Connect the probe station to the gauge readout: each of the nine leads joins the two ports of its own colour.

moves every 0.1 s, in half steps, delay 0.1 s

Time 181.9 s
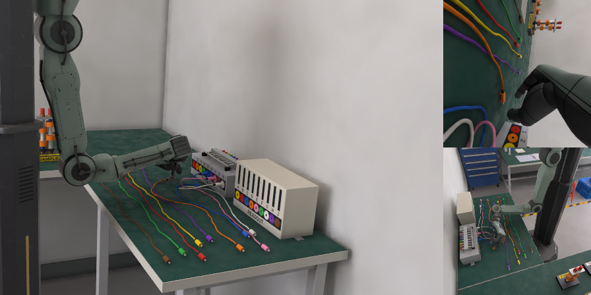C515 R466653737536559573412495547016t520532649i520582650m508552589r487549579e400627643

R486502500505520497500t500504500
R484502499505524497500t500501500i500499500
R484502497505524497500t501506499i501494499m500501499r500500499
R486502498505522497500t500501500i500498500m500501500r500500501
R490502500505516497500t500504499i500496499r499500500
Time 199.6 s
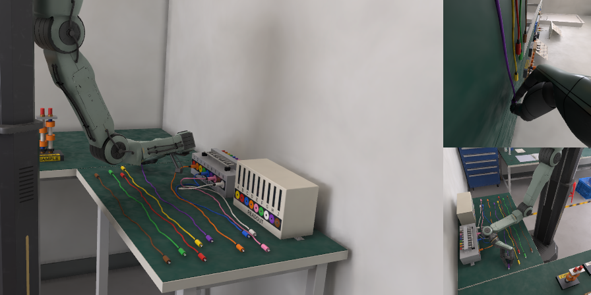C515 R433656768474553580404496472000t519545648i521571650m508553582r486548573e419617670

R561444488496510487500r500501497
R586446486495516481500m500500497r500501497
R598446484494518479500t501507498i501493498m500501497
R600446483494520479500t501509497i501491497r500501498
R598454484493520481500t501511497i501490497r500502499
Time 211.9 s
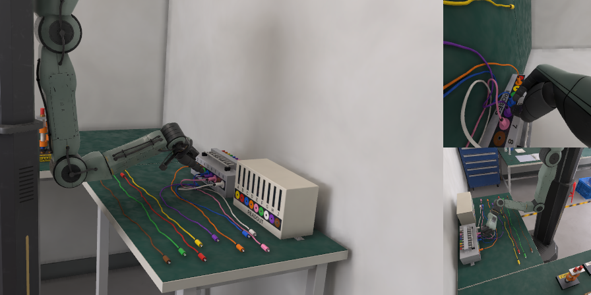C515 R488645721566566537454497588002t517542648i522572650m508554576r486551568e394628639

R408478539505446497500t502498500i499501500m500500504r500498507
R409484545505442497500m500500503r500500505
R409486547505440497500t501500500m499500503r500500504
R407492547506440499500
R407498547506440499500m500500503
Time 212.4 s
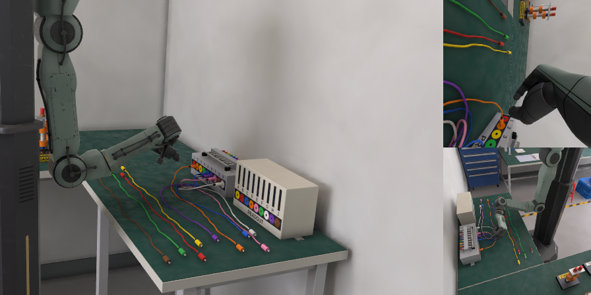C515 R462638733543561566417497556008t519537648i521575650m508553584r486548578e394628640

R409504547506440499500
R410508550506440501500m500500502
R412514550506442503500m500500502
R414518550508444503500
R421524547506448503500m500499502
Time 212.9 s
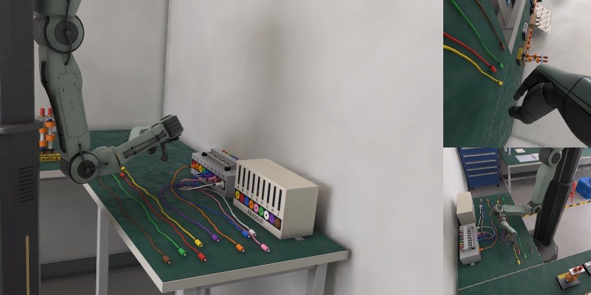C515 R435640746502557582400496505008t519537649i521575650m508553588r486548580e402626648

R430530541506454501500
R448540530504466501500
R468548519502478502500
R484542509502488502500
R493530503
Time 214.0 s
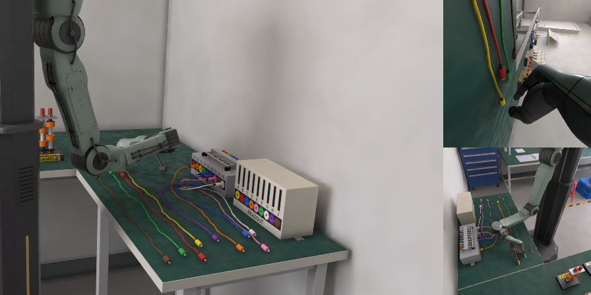C515 R417653756469553579406495467007t519538649i521575650m508552590r486548580e407624659

R500528502
R500532502
R500528500
R500520498
R500514498
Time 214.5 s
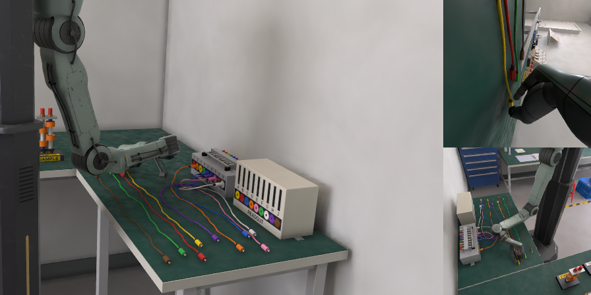C515 R417660757469553579406495466007t519538649i521575650m508552590r486548580e407624659

R500508500
hold
hold
Rt501503500i500496500
Rt501504500i500495500
Rt502505500i501494500
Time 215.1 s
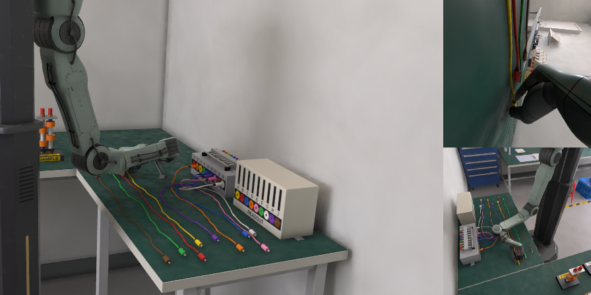C515 R417661756469552579406495467006t518539649i521575651m508552590r486548580e407624659

Rt501505500i501493499
Rt501503499i501493498m500500499
Rt502509497i502487496m500500497r500501498
Rt502514495i503481494m500499496r500500496
Rt502515495i503480493m500500496
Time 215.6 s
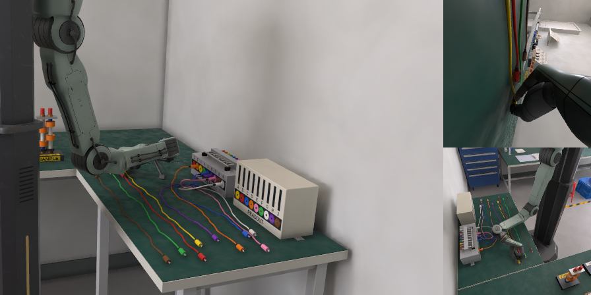C515 R416661756469552579406495466000t519544648i521572651m508552588r486549578e407624659

R502494500m500500496r500500497
R504476501498502498500t502513496m500500496r500500497
R512456502t502511497i503485495m500500496r500500497
R528448501501504496500t501507498i502490497m500500496r500501497
R555448501502510490500t500505499i501492498m500500496r500501497
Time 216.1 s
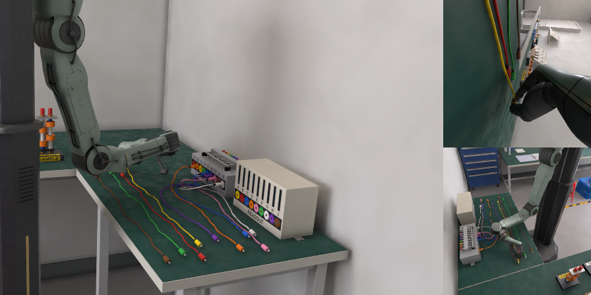C515 R419655757471553579405496468000t519544648i522570650m508552582r487548573e407624659

R581454504500514486500m500500496r500501497
R597456504500516486500t501506498m500501497r500501497
R605454504501518484500t501507498m500501498
R609454504499518482500t501508497r500501498
R610456507499518482500t501510497i502490496m500501499r500502499
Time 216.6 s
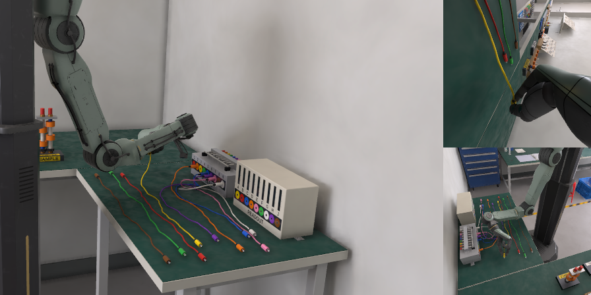C515 R444642757490555583402509482000t519543648i521570651m508553577r486550569e415621662

R608464508499518484500t501511497i502488496
R604476510498516486500t501513496i502487495
R594486510498514487500t501514496i502485495
R580492509498512489500t502515495i503484494
R563498509499510492500
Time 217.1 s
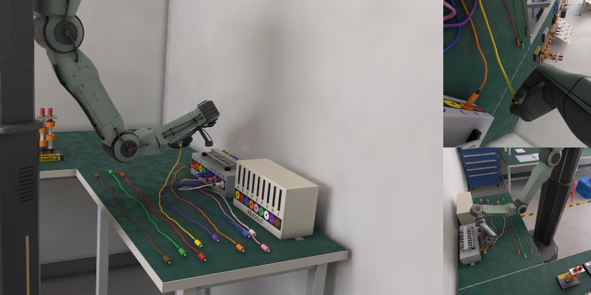C515 R473634760509557582403522495000t519544648i521569650m508554576r486552568e429614667

R547504508499506494500
R532512503499504496500
R518518501t501513496i502486495r500500499
R508516499t501508498i501491497m500500499
R502506500t501506498i501493498
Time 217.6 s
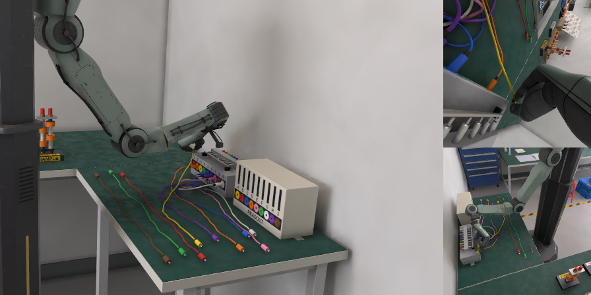C515 R483637761514557581403526499000t519544648i522569650m508554576r486552567e435610669

hold
hold
Rm500500501
hold
R500504500t500504499i500494498r500499501
R502510500t500503500i500495499m500499502r500499502
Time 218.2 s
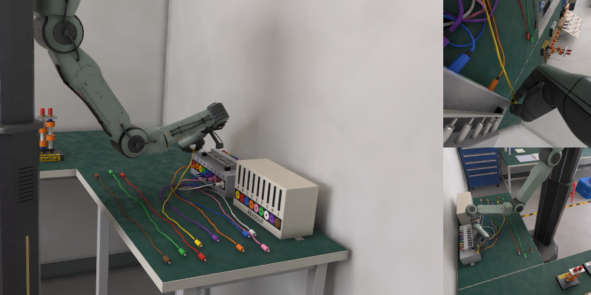C515 R483638761515557581403526499000t519543648i522570650m508554576r486552567e435610669

R504512501t500502500i500496499m500499503r500499504
R504512501m500499504r500499504
R502510498m500500504
R502510498t501503499r500499502
hold
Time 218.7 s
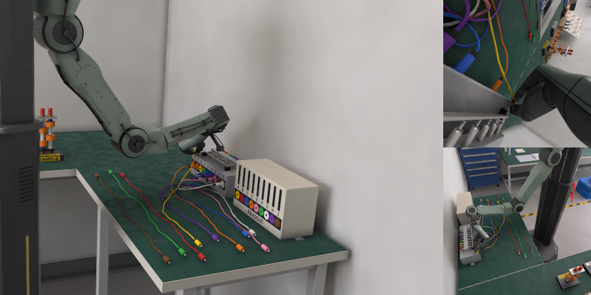C515 R484640761515557581403526499000t518542649i521570651m508553580r486550572e435610669

hold
hold
hold
R496498501t504513496i501491497m500499501r500500501
R494490499t506524492i504480493m500499500r500501500
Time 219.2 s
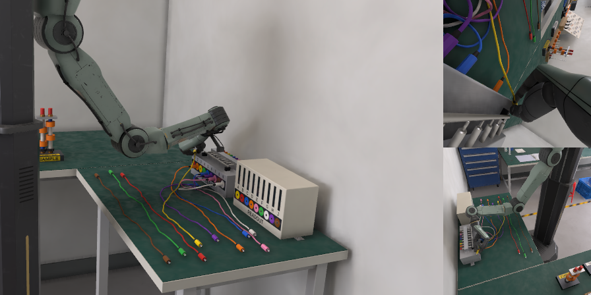C515 R485641761515557581403526499001t517541649i521569650m508553582r487550573e435610669

R487484496t506529489i505474489m500500498r500501498
R479480490500504502500t504521493i503480492m500500496r500501497
R474486483501514506500t503514496i502486495r500501497
R472494475502524511500m500500497r500501497
R471500467504536515500t504516494i503484494m500501497r500501497
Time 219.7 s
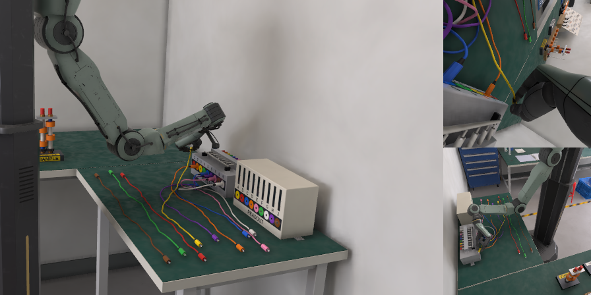C515 R480637759517557580403524504000t518543648i521569650m508553579r486551570e431613667

R472504463505544519500
R480510464507546519500
R491514468509548520500t504519493i503481493
R499516471509550520500t504523492i503478491
R503518472511550518500t505526490i504475489
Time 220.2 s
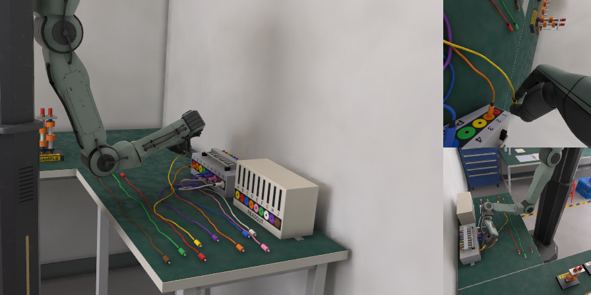C515 R475639749539559571410506543000t519543648i522569650m508554576r486552567e413623653

R504518474514548515500t506528488i505472487
R504518476516548513500t506531487i506470486
R505518481514544511500
R509520485513536508500
R515530494511528506500t506531486
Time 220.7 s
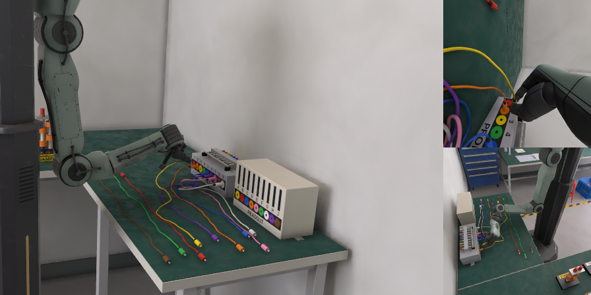C515 R478644742559559556439487578000t518544648i522569650m508554576r486552567e395628641

R522538502508522503500
R521534506504514501500
R515524507502508500500
R507512505t506527489i505472488
Rt506520493i504479492m500501499r500500499
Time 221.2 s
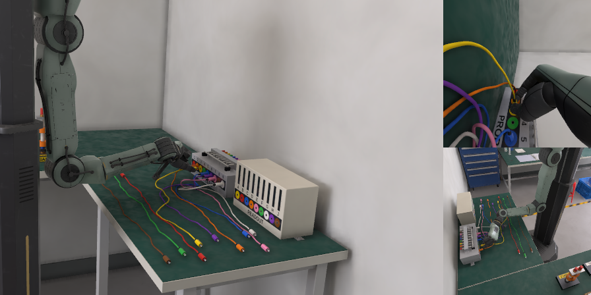C515 R483652742566558548455480587000t518544648i522569650m508554576r486552567e392628639

Rt505513496i502486495
hold
R502500500t503514495
R506500501t503515495r500500501
R508498501
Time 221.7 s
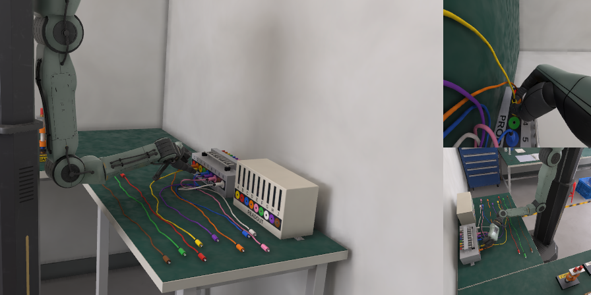C515 R483652742566558548455480587000t520543648i522569650m508555575r486552566e392628639

R508498503
R506500503
R506500503
R506500503
R508500503
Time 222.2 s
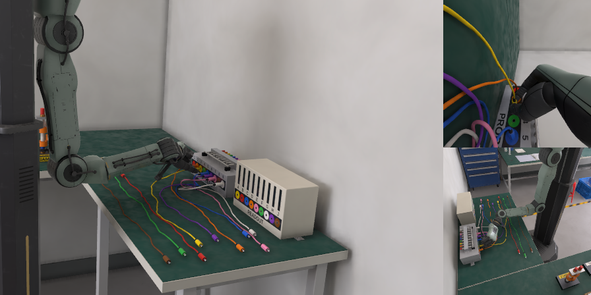C515 R485652743566558548455480587000t520543648i522569650m508555575r486552567e394628640

R510500504t502518493i503482493m500499501
Rt502522492i504479492
R508498503t502524491i504475490
Rt502527489i504472488
Rt503530487i505469486
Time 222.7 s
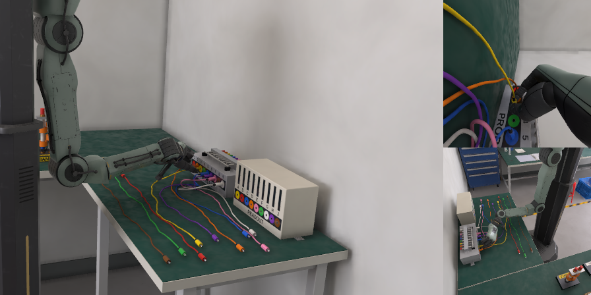C515 R485652743566558548455480587000t521544648i522570650m508554576r486552567e394628641

Rt504531486i507468485
R504500501
R500500500500500500500
hold
R502500498
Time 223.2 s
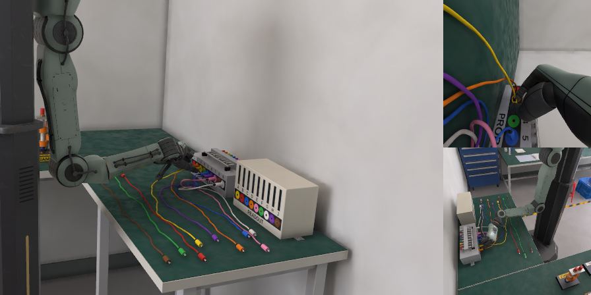C515 R485652743566558548455480587000t520545648i521569650m508554576r486552567e394628641

R510500502t504528488i506470486
R515500505t504531486i506467484
R519498505
R522500504
R520500503
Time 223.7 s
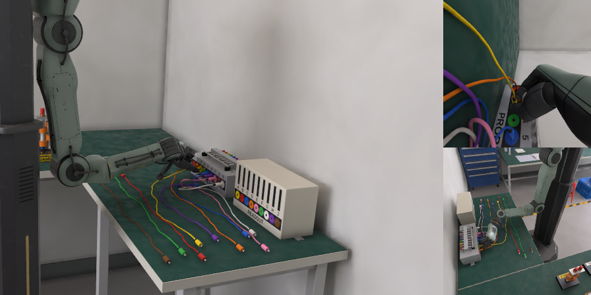C515 R486652743566558548455480587000t520545648i523569650m508554576r486552567e396628641

R521500506
R525500506
R525500506
R525498506
R527500507
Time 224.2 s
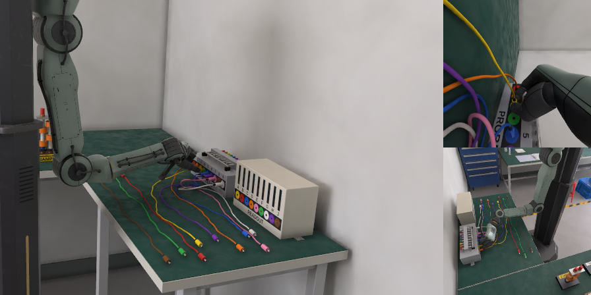C515 R488652744565559548454480587000t520545647i523570650m508554576r486552567e397627642

R527500507
hold
R519500505
R510502504
R504502503
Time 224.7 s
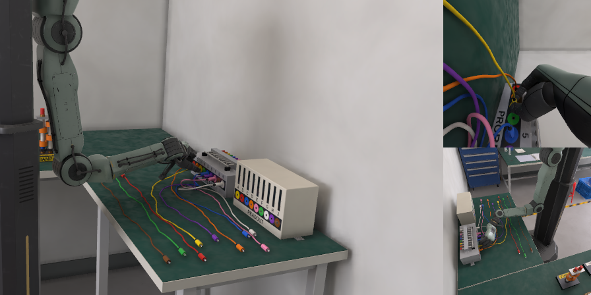C515 R488652744565559548454480587000t520546647i524570651m508554576r486552567e397627642

R498502500
R496500499
R496500499
Rt504527489i504469486
R496500501t504520493i503476490m500501499r500500499
Rt504519493i503477491
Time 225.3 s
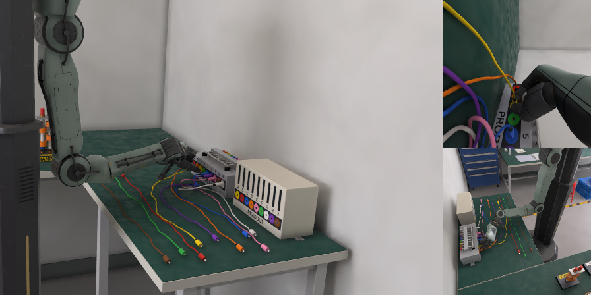C515 R487652744566558548455480587000t518545647i523570650m508554576r486552567e396628641

Rt504517494i501481493
R498502498t504521492i500478491
Rt503517494i501482493
R498498500t502506499i502493498
R498496500t501499500i501500500
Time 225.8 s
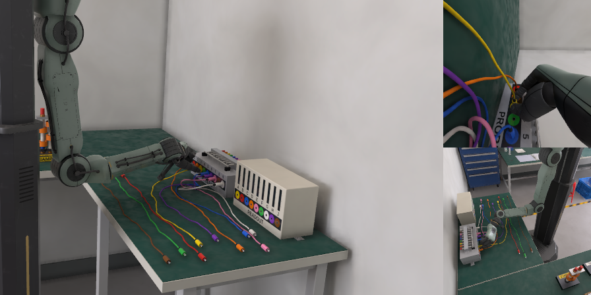C515 R487652744566558548455480587000t518544648i523570651m508555575r486552566e396628641

R494492499i501500500
R490488496t500499500i501501500
R480478488
R464468484500496500500t500498500i500503500
R445466480498486498500t500496500i498505500m500499505r500498504
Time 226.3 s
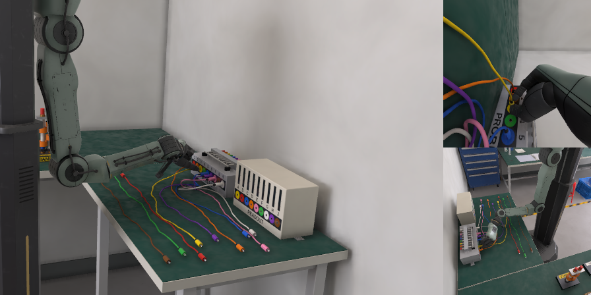C515 R484649742566558548455480587002t519542648i525571651m508555575r486552566e394628640

R428474480496472497500i497504499m500497509r500497507
R418484482499458496500t501497500i497502499m500498510r500498509
R413496487499448494500m499499508r500498507
R413502489497444493500i499500500m500500503r500499506
R413502489497442493500i499500500m500500503
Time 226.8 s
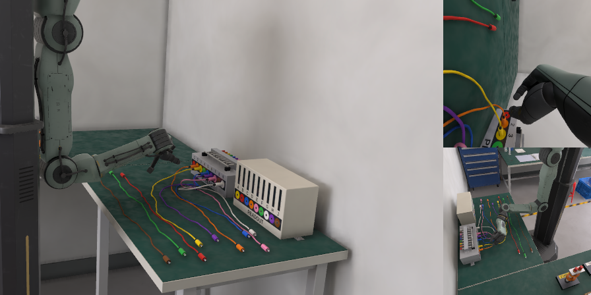C515 R464643738552556564431484570007t519538648i522575650m508552586r487549576e387628636

R414500491499442494500
R414500491499442494500m500501502
R414502491501444494500
R416502494501444494500r500500501
R424506495501448494500
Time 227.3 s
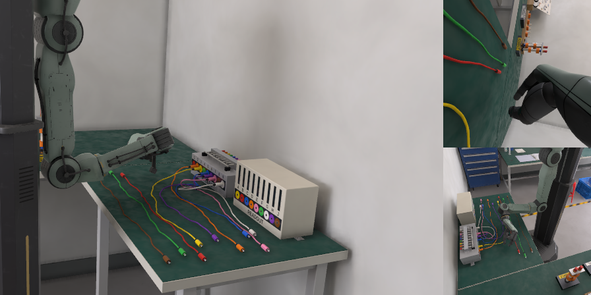C515 R438643736516554582404491525008t520537648i521576650m508552589r487548579e390628637

R434512495503456494500
R452528498503466496500
R468542499500476498500
R482540499500486500500
R492530499
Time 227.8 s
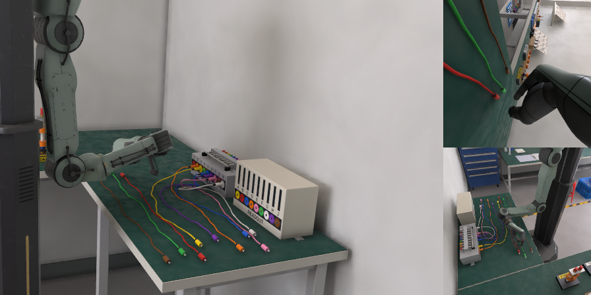C515 R421649735488553584401496489008t520537648i521576650m508553589r487548580e392628639

R498516500
R500506500
hold
hold
R500514500t500499500
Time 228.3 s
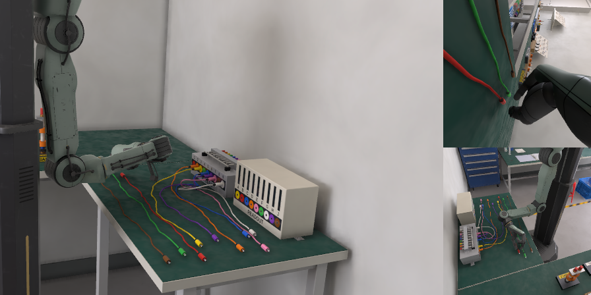C515 R420653735486553584401495487008t520537648i521576650m508553589r487548580e392628639

R500530502
R500532502
R500526500
R500520498
R500516498
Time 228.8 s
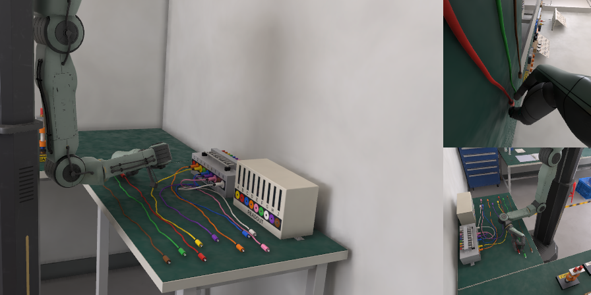C515 R420660735486553584401495487009t519536648i521576650m508553589r487548580e392628639

R500508500
Rt501500501
Rt502500501
hold
Rt502501500i500499500
Rt502505500i501496500
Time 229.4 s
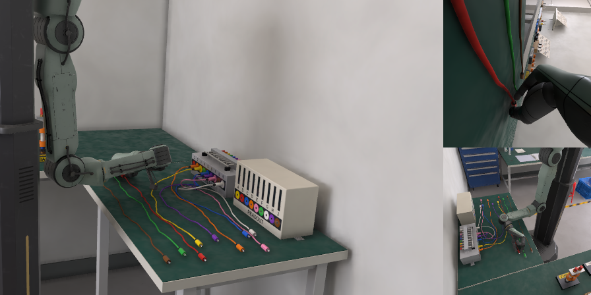C515 R420661735486552584401495487008t518537649i521576650m508553589r487548580e392628639

hold
Rt502506500i501495500
Rt501505500i501494500
Rt501503499i500496499
Rt502510497i502488496m500500498r500501498
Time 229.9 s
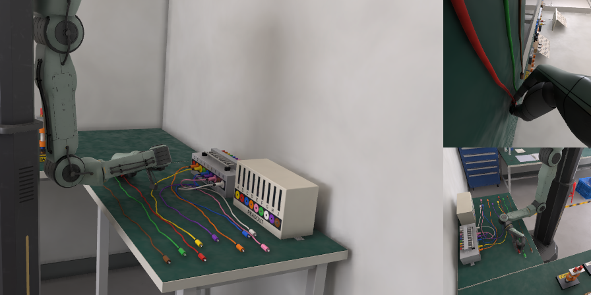C515 R420661735486552584401495487002t518542649i521573651m508553589r487548580e392628639

Rt502516495i503482494m500500496r500500496
R502500502t502517495i503480494
R504484501m500500496r500500496
R506464503m500500496r500500497
R520452512499500496500t501510497i502487496m500500496r500500497
